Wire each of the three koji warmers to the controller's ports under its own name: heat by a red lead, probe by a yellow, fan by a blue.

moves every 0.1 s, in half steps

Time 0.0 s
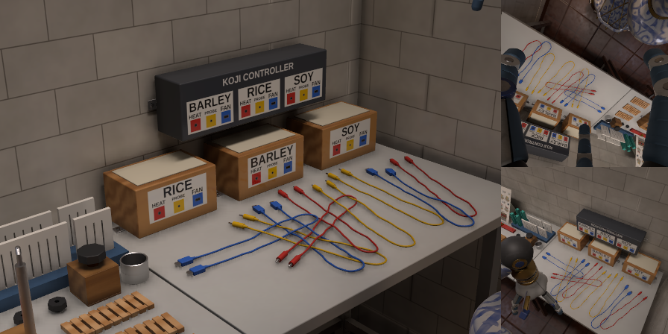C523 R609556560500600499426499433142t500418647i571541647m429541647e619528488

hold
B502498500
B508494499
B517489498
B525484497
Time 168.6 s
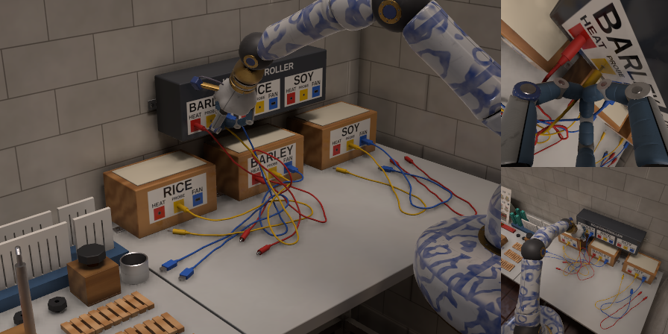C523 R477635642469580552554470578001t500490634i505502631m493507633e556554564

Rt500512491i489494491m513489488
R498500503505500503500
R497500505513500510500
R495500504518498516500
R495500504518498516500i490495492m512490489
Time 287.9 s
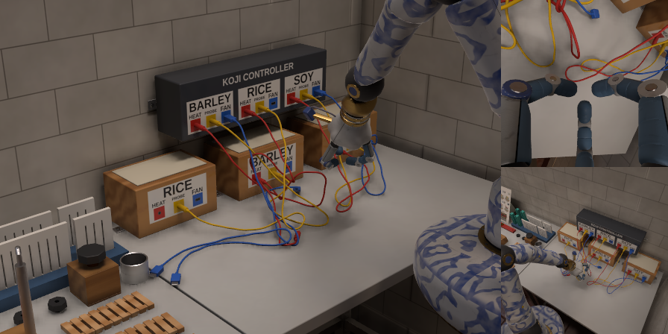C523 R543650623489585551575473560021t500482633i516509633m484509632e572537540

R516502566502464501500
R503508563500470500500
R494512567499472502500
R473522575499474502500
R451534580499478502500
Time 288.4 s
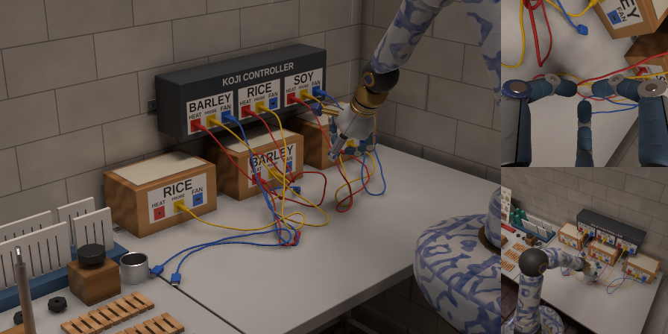C523 R543651639475585547556473578021t500482633i516509633m484509632e584537566

R439548580499482502500
R441558572499488502500
R445572562499492502500
R451578549
R466568536
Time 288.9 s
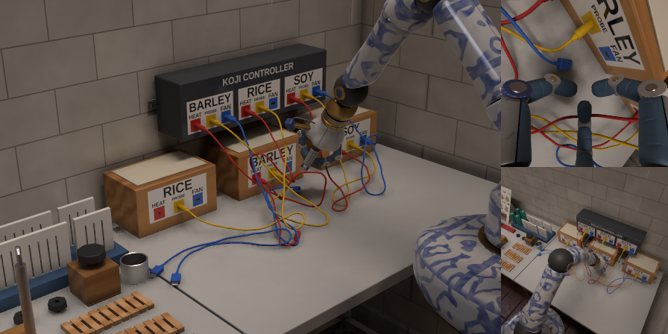C523 R526668659469585543545474585021t500482633i516509633m484509632e577554588

R480546521
R490524508
hold
hold
hold
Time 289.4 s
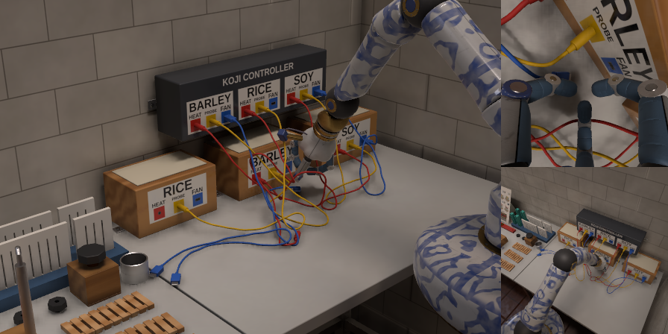C523 R523674662469585543546474585021t500482633i516509633m484509632e574559592

hold
R500502500
hold
R500502500
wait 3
R498502499498500499500
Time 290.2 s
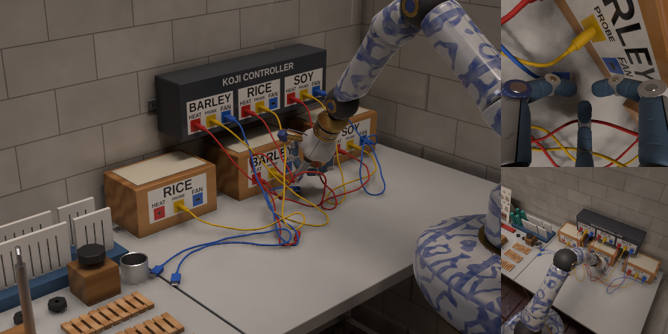C523 R523674662469585543546474585021t500482633i516509633m484509632e574560592

R494506499497500498500
R491508499495498497500
R493508500493498496500
R497510501494500494500
R499510502
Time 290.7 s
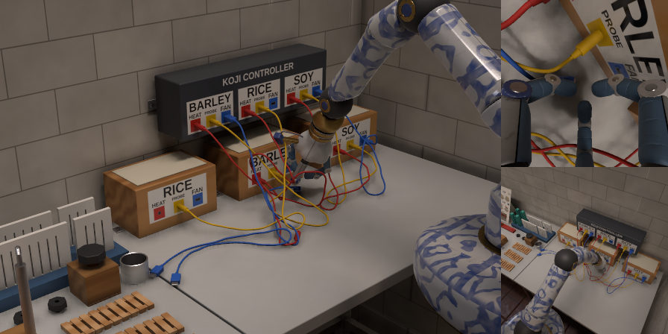C523 R522676661472588539544476586021t500482633i516509633m484509632e573562593

R497512501498500499500
R500512500
R500510500
R500510500
R500510500
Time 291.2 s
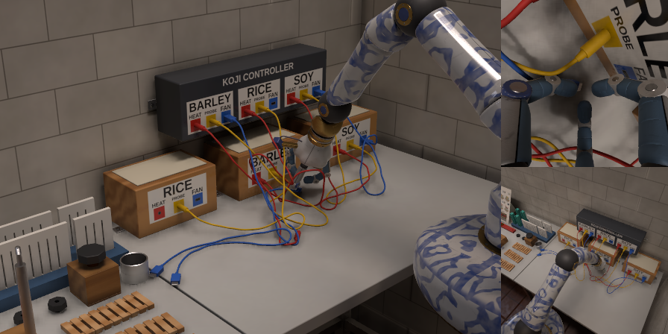C523 R522679662472588538544476587021t500482633i516509633m484509632e572564594

R502510501
R500508500
R500506500
R500506500
R500508500
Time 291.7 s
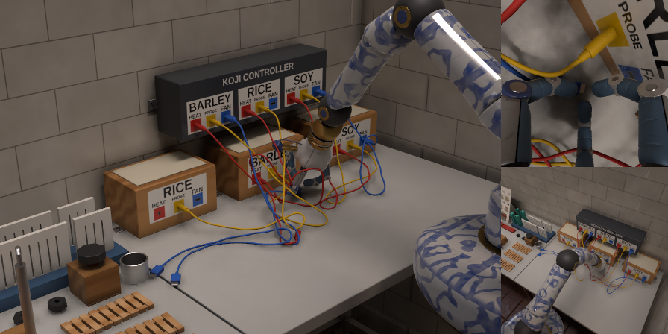C523 R522681662472588538544476587020t500482633i516509633m484509632e571565595

R500508500
R500506500
R500506500m500499501
R500500500
hold
hold
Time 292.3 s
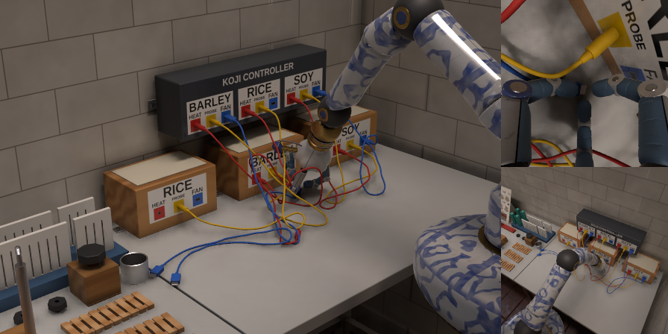C523 R521682662472588538544477587020t500483632i516509633m484509633e571565595

hold
Rm500500499
hold
R502500501
R505500503
R511500505500502500500t500499500
R518502509
R523502512m500501500
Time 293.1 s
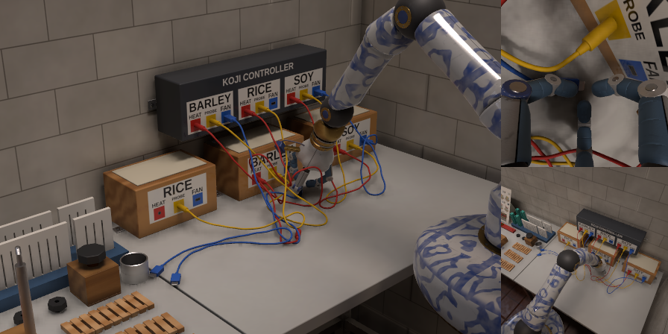C523 R523682662473588538545476586020t500482632i516509633m485509632e572565595

R528500512
R529500513t500499501
R527500514
R527502514
R528500512t500501500
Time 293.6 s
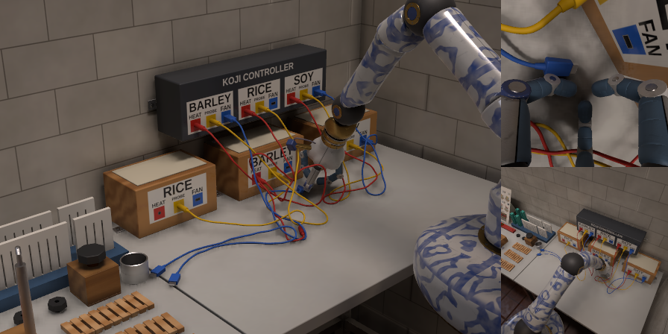C523 R531682666473588538545476586021t500481633i516509633m485510632e578565598

R524500510
R519500507
R515502507m499499501
R509500505
hold
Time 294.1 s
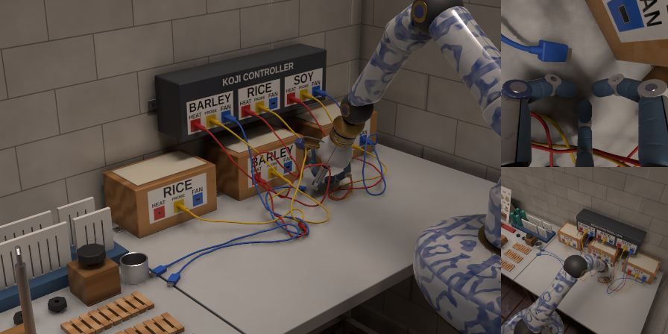C523 R535682668473588538545476586020t500482633i516509633m485509633e581565600

Rm499499500
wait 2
R499492497498502499500
R496482495498506499500
R491472492494514499500
R486466489492520497500m500501500
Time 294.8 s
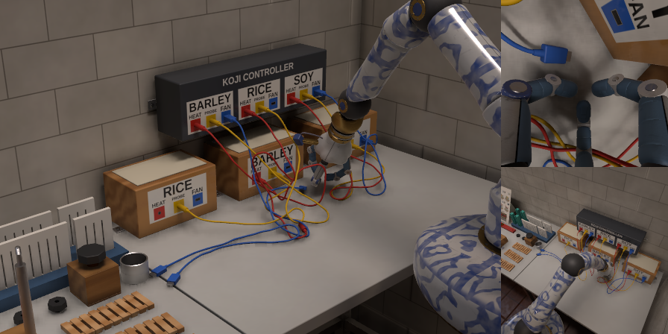C523 R534679667476589538549478584020t500482633i516509633m484508633e579562597

R482472484491524495500
R478484479490528494500
R475494480487532494500
R477500481487534494500
R478502482486532496500
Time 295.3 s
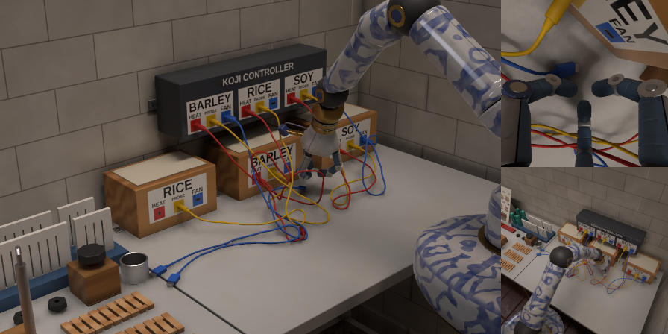C523 R529675662489594533569483571020t500482633i516509633m484509633e566562588

R478500479486532496500
R479502480486532496500
R478506479488532497500
R482516484488526500500
R488530488491518499500
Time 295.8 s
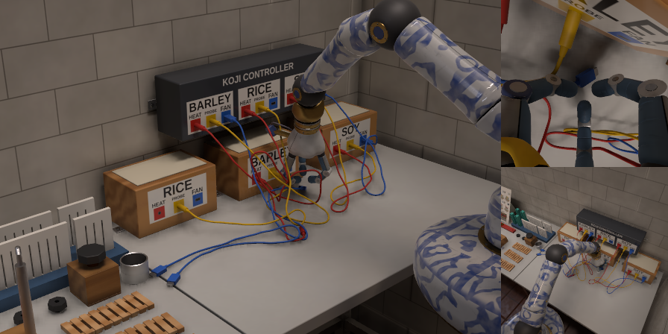C523 R524676657499597524585488552020t500482633i516509633m484509633e558568585

R494534494496510500500
R497528498
R501516498t500499500
R502506501500500500500
hold
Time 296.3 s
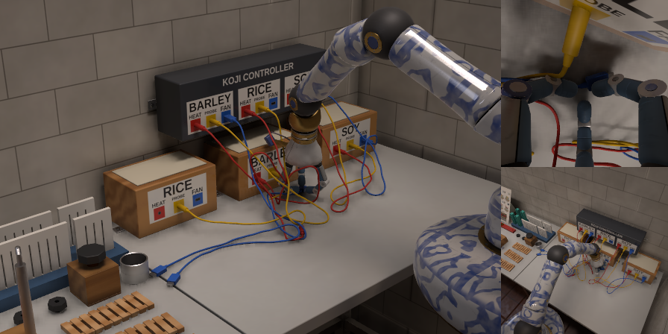C523 R523682656500598521588489547020t500482632i516509633m484509633e556572587

hold
R499492502504504500500
R497486505510508499500
R493488507517508499500
R494494510522506499500
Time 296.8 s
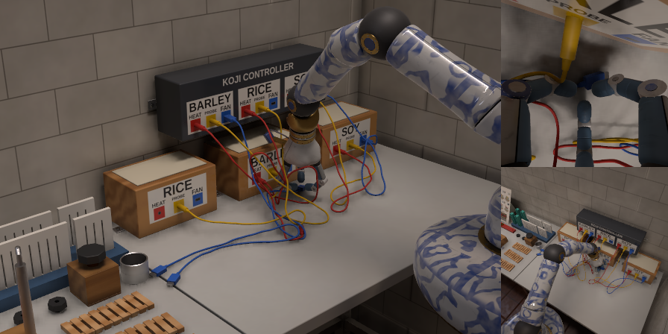C523 R523680657502595530590485542021t500481633i516509633m484509633e554571583

R495502509524504499500
R496510507523502498500
R498514503518500497500
R500516500513500498500
R500512500t500501501
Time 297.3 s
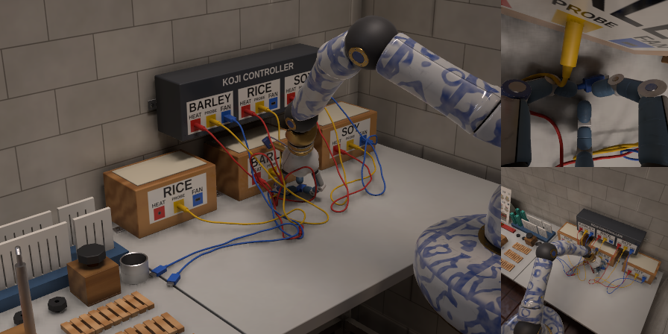C523 R522683659503589545590478538021t500482632i516509633m484509633e547574575

R500508500
hold
hold
Rt500499500
hold
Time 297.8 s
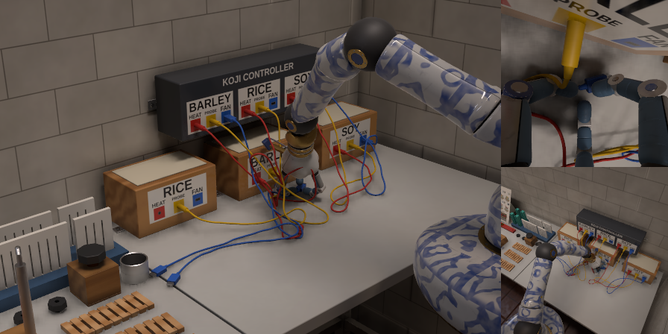C523 R522683659503589545590478538020t500483633i516509633m484509633e546574575

hold
R504504500
R510506499501500498500
R517506499501494498500t500499501
R525504501501488498500t500498501
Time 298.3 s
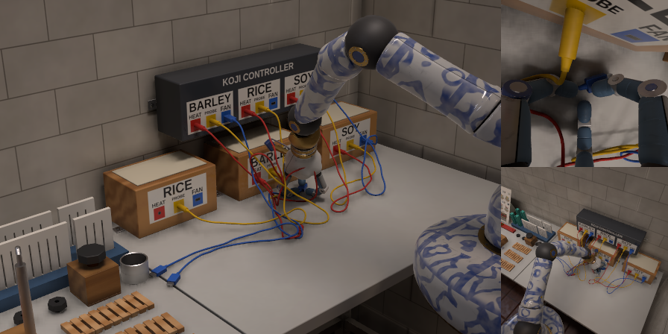C523 R524684659502589546589477540020t500483632i516509633m484509633e547574575

R531504503500486500500
R536504503500484500500
R537504504499482497500
R536504503499484497500
R527504502
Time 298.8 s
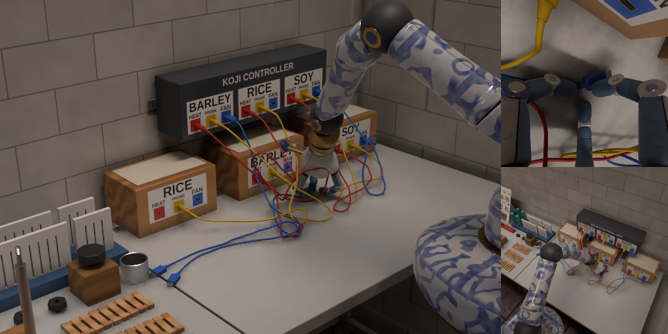C523 R532684659496589545582477552021t500481632i516509633m484509633e554568580

R517502503t500500502
R511492502503500499500
R506478501504500500500
R502466501507508500500
R498462499508520498500t500501500
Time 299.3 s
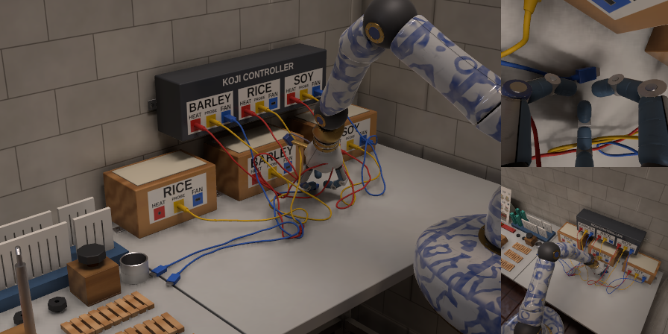C523 R534679660498587549584476548021t500481634i516509633m484509633e555565578

R495468497510530499500t500501499
R493476496510534499500
R493488496506536499500
R492496497503538499500e465534473
R492500497500536500500
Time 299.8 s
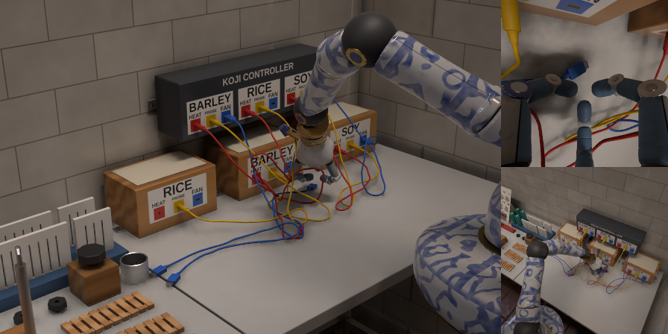C523 R533674659514585551595474517020t500482633i516509633m484509633e544570566

R493502496500532500500
R497504498501520498500
R498502499
hold
hold
hold
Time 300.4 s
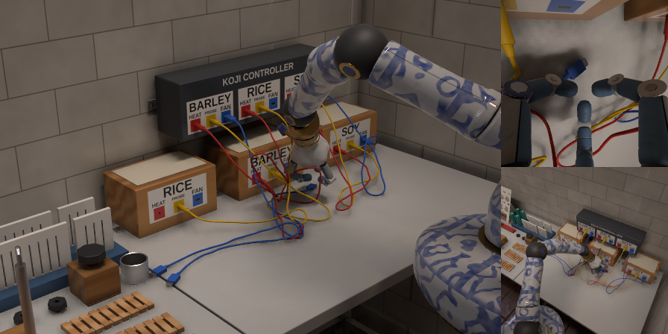C523 R532675658521585549596473506020t500482633i516509633m484509633e541575565

hold
R499502502499498502500t500495500i504502500m497502500
R500504504499494502500
R499506506500490500500i503502500
R497506505500490500500
R496506507500490500500
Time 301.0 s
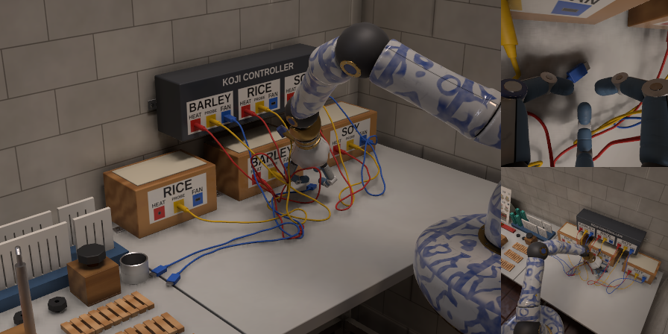C523 R532676659518585550596473511028t500478633i519511633m481511633e541575566

R496506507500490500500
R496506507500488500500
R497506505499488502500
R497508505499490502500
R499508506502490501500
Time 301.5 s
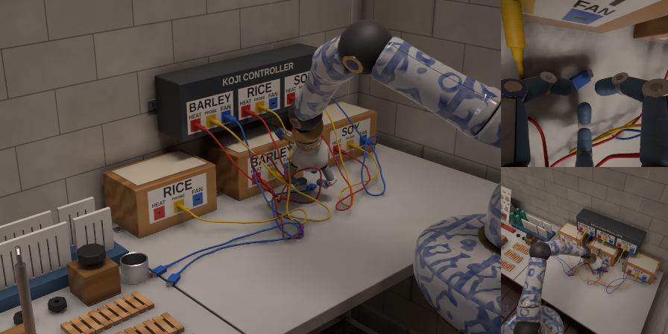C523 R530678661512585551594474521029t500477633i519511633m481511633e543574569

R499508506502490501500
R497506505500490500500
R497506505500490500500
R497508505500490500500
R499508506500492500500
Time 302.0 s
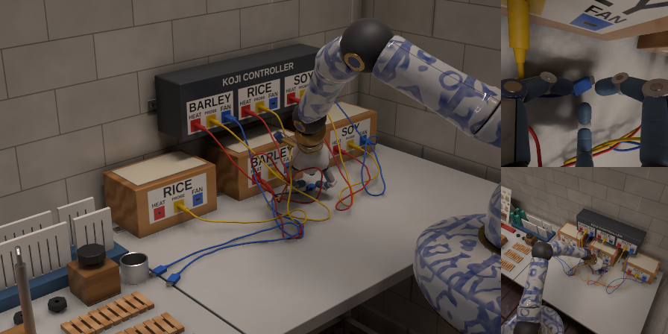C523 R529680662507585553592474529029t500477633i519511633m481511633e544574571

R497510505500494500500
R498510503500496500500
R499510502t500501500
R499510502t500501499
R499508502
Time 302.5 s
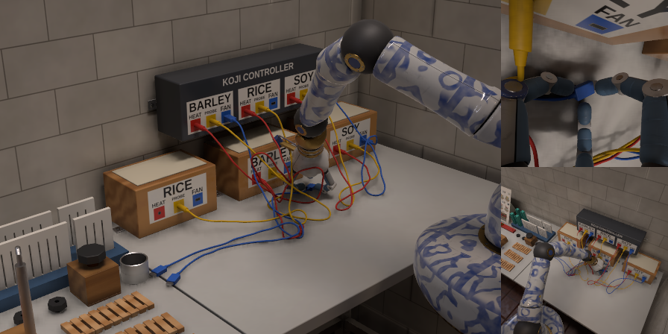C523 R529682663506585553591474533028t500478633i519511633m481511633e544575573

R500508500t500500499
R500508500
R500508500t500499500
R500508500
R500500500m499500500
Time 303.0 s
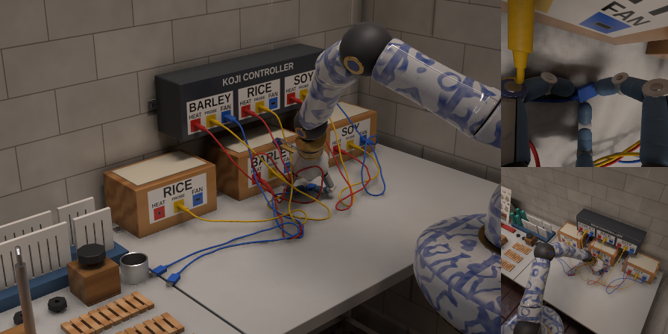C523 R529684663505585553591474532028t500478632i519511633m482511632e544576573

Rt500499501
hold
Rt500499501
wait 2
R503500499498506499500t500500501
R504502498498512499500t500503500i497498500m502499500
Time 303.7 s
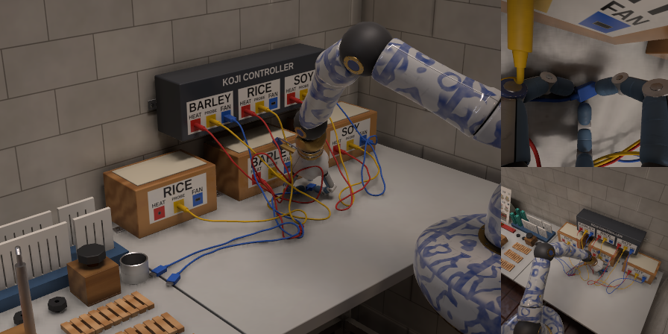C523 R529683663506585552591474531029t500477633i519511633m481511633e544576573

R503506495500514500500t500502499i498499499m502499499
R503508495500514500500t500503498i495497497m505497497
R503510495498516499500t500505498i493496496m507496497
R502512497499516497500
R505514496499514497500
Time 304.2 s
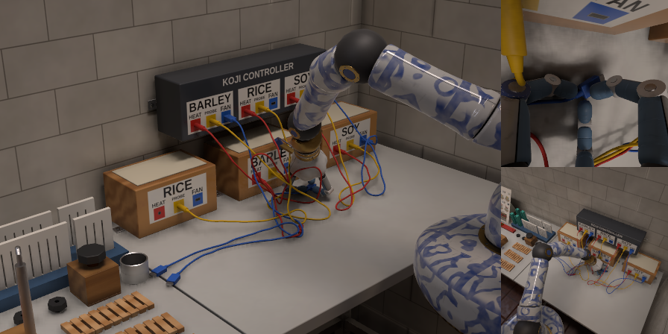C523 R529684662512585551595475519015t500483630i512507630m487508630e541579570

R507514497499514497500t500503500i497498499m503498499
R508514498
R507514500500504496500t500502500i498499500
R506512501t500502501m500499501
Rt500501501i500500501
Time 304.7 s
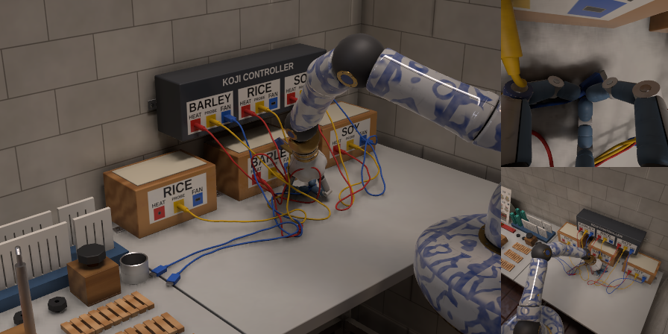C523 R530684661515585550596475514008t500486630i509505629m491506629e540580570

Rt500501501i500500501
Rt500501501i499500501m500499501
hold
R508512503501502494500t500502500i499499500
R510510504t500502500m501498500
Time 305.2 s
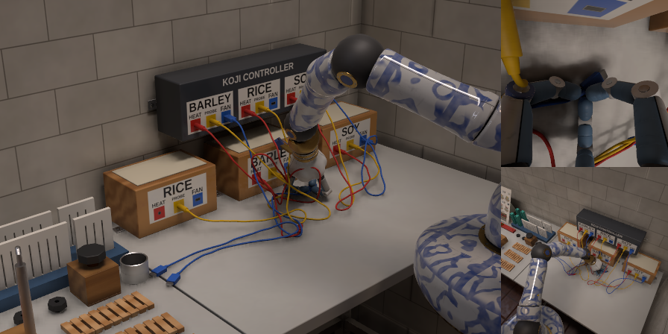C523 R530684661515585550596475513007t500487631i509505630m491506630e540581569

R510506504501500494500i498499500
R511500502t500503499i497498499m502498499
R509490496i497498499m503498499
R511478490t500504498i496498498m504497498
R512466488t500505498i496498498m505497497
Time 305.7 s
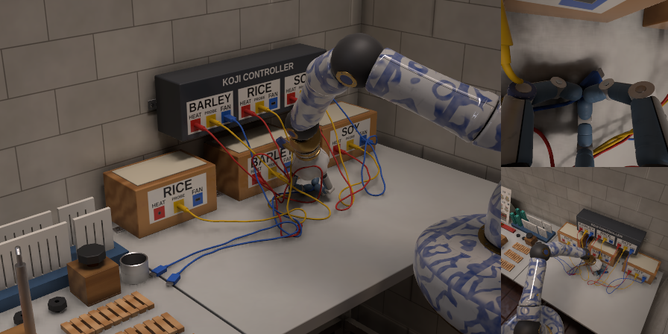C523 R532682660518585550595472513003t500488631i506503629m492505631e540579567

R512464488t500503499i499499500m503497498
R507476493m503498498
Rt500503499i498499500m505497498
Rt500504498i497499498m506496496
Rt500505498
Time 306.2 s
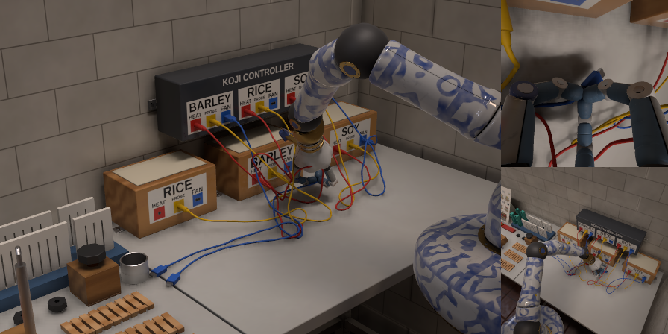C523 R533677658518584551595472513002t500489631i506503629m492505631e541575565

R500500500500502500500i496498498
hold
Rm507495495
Rt500505497
R500496500501492498500t500506497i495497497m508495494
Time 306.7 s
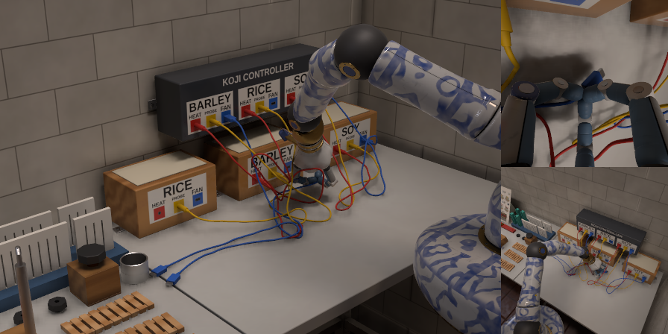C523 R533677658518584551595472512001t500490632i505503630m492505632e541575565

R497494501502480497500t500507496i494497496m509494493
R494492501505466496500
R491490504506454494500
R491488504509446494500t500507495i493496495m510493492
R491488504509444496500t500508494i492495494m511493491
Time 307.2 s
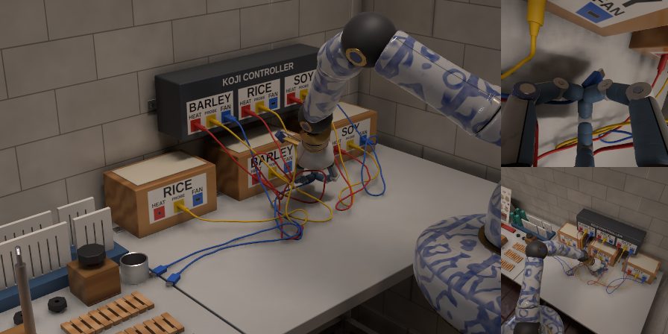C523 R531675659504581558585466541001t500491632i505503630m492506632e544569565

R489490507509444496500t500509494i491495493m512492490
R486494508511442497500t500510493i490494492m513491489
R484498511510442499500
R483502513510442499500
R483506516509450501500e540496553
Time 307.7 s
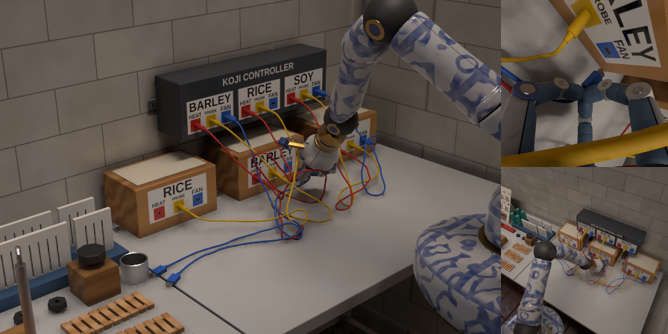C523 R526674662475576560553459574001t500491632i505503630m492506632e555562576

R486506510506464501500
R492504505503478502500
Rt500509494i492495494m512492491
R502500501t500507496i494496496m510493493
hold
